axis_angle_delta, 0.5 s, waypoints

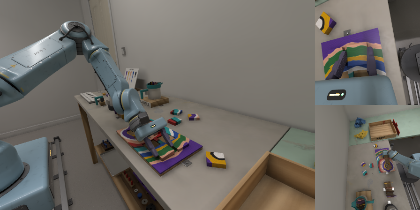R 454 -194 32, 5 -73 -68, -100 1 -8, 49. Camera 252 -495 302, 56 77 -32, 79 -60 -6

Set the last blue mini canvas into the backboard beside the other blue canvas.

position: 0.1 0.0 -0.5; rotation: -0.70 0.71 0.01 6.8; gripper: 4.3
